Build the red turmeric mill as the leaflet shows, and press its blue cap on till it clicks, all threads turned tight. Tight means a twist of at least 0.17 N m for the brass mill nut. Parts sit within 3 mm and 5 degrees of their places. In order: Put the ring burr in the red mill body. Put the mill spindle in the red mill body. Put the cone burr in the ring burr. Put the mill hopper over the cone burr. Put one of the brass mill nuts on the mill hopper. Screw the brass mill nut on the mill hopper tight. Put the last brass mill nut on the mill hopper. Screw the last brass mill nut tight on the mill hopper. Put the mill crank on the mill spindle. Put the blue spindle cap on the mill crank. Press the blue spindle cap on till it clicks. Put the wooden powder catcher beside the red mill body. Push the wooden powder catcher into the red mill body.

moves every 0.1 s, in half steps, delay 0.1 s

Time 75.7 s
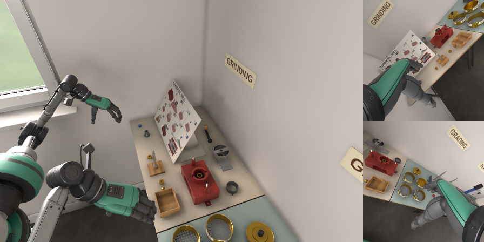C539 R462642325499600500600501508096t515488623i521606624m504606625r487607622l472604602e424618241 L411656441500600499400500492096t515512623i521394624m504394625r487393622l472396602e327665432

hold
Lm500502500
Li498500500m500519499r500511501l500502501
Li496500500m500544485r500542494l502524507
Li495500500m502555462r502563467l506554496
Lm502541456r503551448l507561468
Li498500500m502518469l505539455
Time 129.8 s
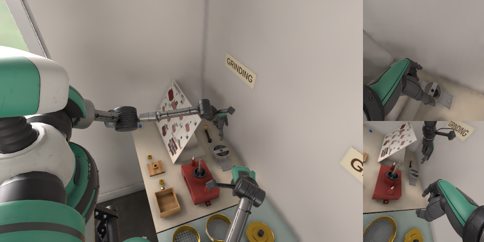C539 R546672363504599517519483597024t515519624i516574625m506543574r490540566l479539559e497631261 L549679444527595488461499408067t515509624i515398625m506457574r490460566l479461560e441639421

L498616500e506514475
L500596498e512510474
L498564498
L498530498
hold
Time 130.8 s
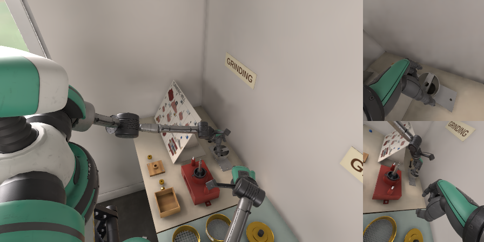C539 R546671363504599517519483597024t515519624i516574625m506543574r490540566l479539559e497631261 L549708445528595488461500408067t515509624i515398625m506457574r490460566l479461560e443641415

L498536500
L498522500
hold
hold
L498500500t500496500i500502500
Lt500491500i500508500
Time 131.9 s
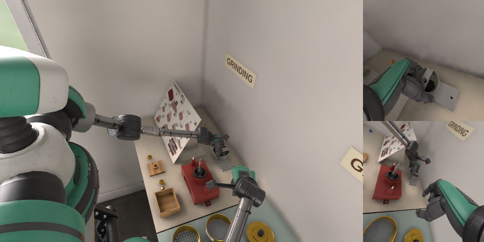C539 R546672363504599517519483597024t515519624i516574625m506543574r490540566l479539559e497631261 L549714445528595488462500408056t515501625i514403626m506457574r490460566l479461560e445641412

L500488500t501488500i501511501m500500497r500500497l501500497
L500476500t500487500i500511501m500500497r500500497l501499498
L500468502t500486500i500512501m500500497l500499498
L498468500t500485500i500513501m500500497r500499498l500499498
L498478498t501484500i501514501m500500497r500499498
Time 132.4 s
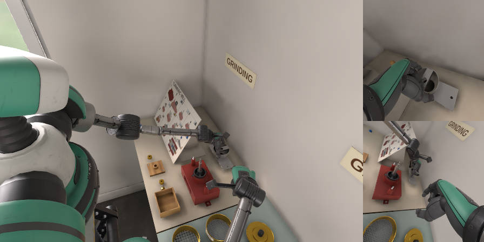C539 R546672363503599517519483597024t515519624i516574625m506543574r490540566l479539559e497631261 L549710445529595488462500408052t515498625i515406626m506457569r490460561l479460555e444642413

Lt501483500i501515501r500499498l500499498
Lt501482500i501517501m500499498r499499498
Lt501480500i501518501m500499498r499499498l500499498
hold
R485504496 L495486491t501479500i500519501m500499498r500499498
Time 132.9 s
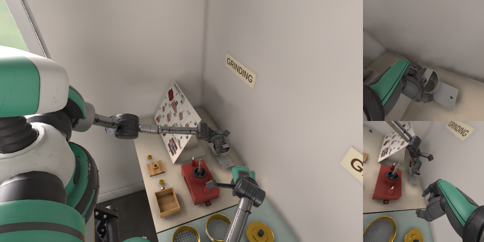C539 R546672363503599517519483597024t515519624i516574625m506543574r490540566l479539559e497631261 L548708445528595488462500408052t515498625i515407626m506456565r490458558l478459553e443642414

R462516488502504500500 L486466474
R444526480502508500500 L475444455
R438530477502510500500 L469426442
R436534478502516498500 L468422440e465510520
R434540478502524500500 L473430445498500502500
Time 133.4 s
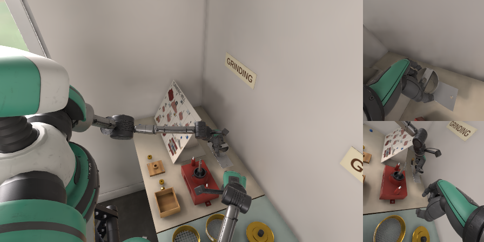C539 R537676360505598518523482596024t515519624i516574625m506543574r490540566l479539559e493634253 L545698437529595488462500408052t515498625i514407626m506455563r490458556l478459552e435646417

R432542478502530500500 L476434447
R432542478500530500500 L473428443
R432540478498526500500 L469422442498500500500
R436534478498518502500e460522476 L467426446
R438528479498512502500e466514477 L466428449
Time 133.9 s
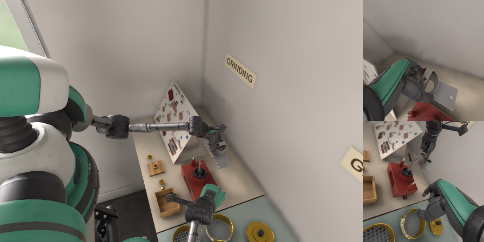C539 R520686354509598516544481588024t515519624i516574625m506543574r490540566l479539559e481641244 L538680422528595488462499407052t515498625i514407626m506455563r490458556l478459552e431647419

R442524481498508500500 L464428451
R457518486498506500500 L458428450e497496507
R479508493 L450430451
L444436454500500500500
L445446460
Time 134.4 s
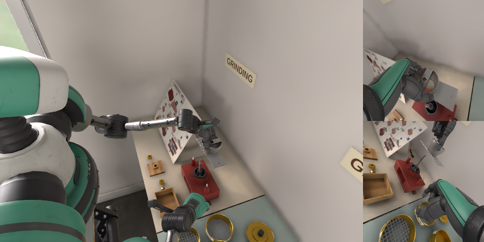C539 R508691350509598515551482584024t515519624i516574625m506543574r490540566l479539559e474644239 L528662410529595487462499407052t515498625i514407626m506455563r490458556l478459552e429647420

L452468467
L466496475500500500500
R500500500 L479526483
L491550493
L498562498e474510502
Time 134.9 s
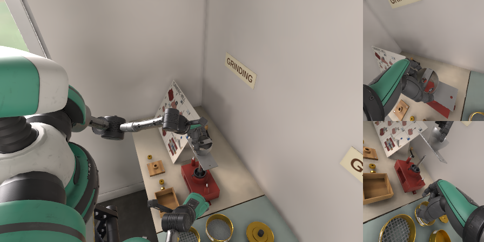C539 R508691350509598515550483585024t515519624i516574625m506543574r490540566l479539559e474644239 L517659401529595488462499407052t515498625i514407626m506455563r490458556l478459552e424650420

L500566500
L500562500
L500558500
L500544500
hold
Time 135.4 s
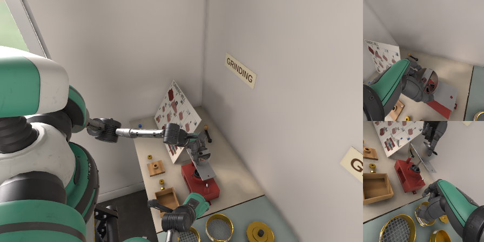C539 R508691350509598515550483585024t515519624i516574625m506543574r490540566l479539559e474644239 L517673402529595487462499407052t515498625i514407626m506455563r490458556l478459552e419652419

hold
hold
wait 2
Lt500479500i502519501r500499499l500500499
hold
hold
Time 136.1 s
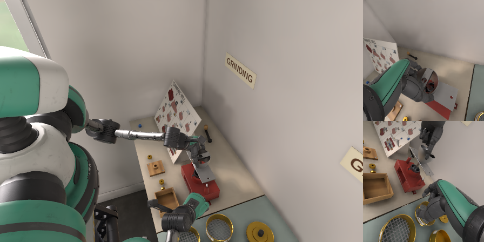C539 R508691350509598515550483585024t515519624i516574625m506543574r490540566l479539559e474644239 L517676402529595488462499407052t515498625i515407626m506455563r490457556l478458551e418653419

L498508500500502500500
L498516498
L498524498502502500500
L500524500
L498524500
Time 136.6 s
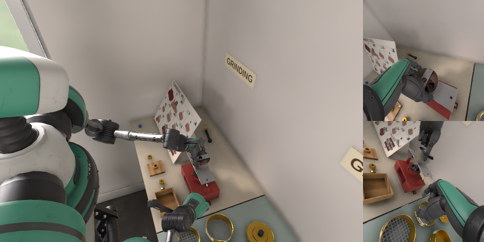C539 R508691350509598515550483585024t515519624i516574625m506543574r490540566l479539559e474644239 L517679401529595488461500408052t514498625i515407626m506455563r490457556l478459551e417653419

L498522500
L498514500
hold
hold
Lt502479500
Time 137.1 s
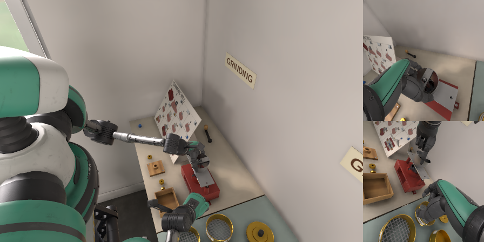C539 R508691350509598515550483585024t515519624i516574625m506543574r490540566l479539559e474644239 L517684402529595488461500408052t514498625i515407626m506455563r490457556l478459551e416654418

hold
L500498498
L502498498498498500500
hold
hold
L500500500500498502500
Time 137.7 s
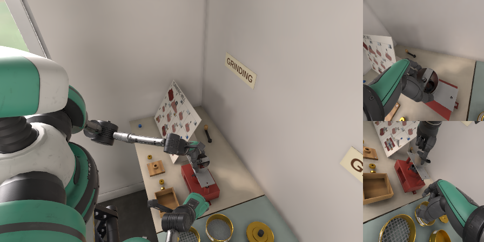C539 R508691350509598515550483585024t515519624i516574625m506543574r490540566l479539559e474644239 L517684401529595487462499408052t515498625i515407626m506455563r490457556l478459551e416654418

hold
hold
L498498500
L496498501502502500500
hold
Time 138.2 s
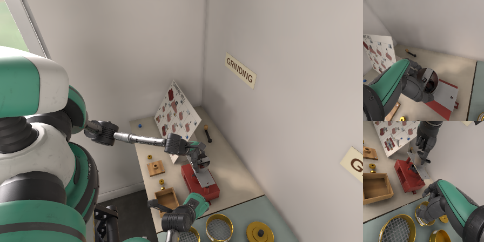C539 R508691350509598515550483585024t515519624i516574625m506543574r490540566l479539559e474644239 L517684401528595488463499407052t515498625i515407626m506455563r490457556l478459551e416654418

hold
hold
L500502500t502479500i500519501
L500506500
L500508500
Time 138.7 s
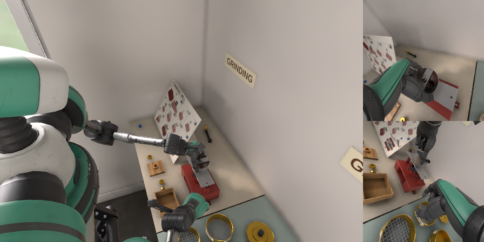C539 R508691350509598515550483585024t515519624i516574625m506543574r490540566l479539559e474644239 L517684402528595488462500408052t515498625i515407626m506455563r490457556l478459551e416654418

L500508500
hold
hold
hold
L500498502498500498500
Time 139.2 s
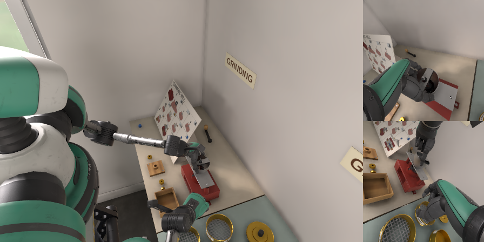C539 R508691350509598515550483585024t515519624i516574625m506543574r490540566l479539559e474644239 L517685401528595488462500408052t516498625i514407626m506455563r490457556l478459551e416654418

L499494504497500496500
L499492504497502494500e488494514
L497492505497504492500
L498494502497504492500t499478500
L498496500
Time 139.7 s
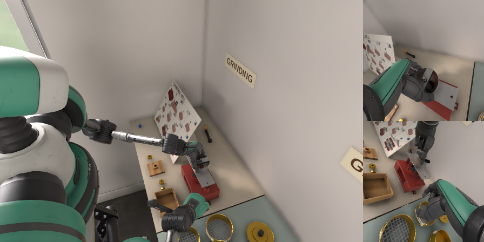C539 R508691350509598515550483585024t515519624i516574625m506543574r490540566l479539559e474644239 L517684402532594486460500408052t516498625i514407626m506455563r490457556l478459551e414653419

hold
hold
hold
L502496498503500504500
L502496498505500505500
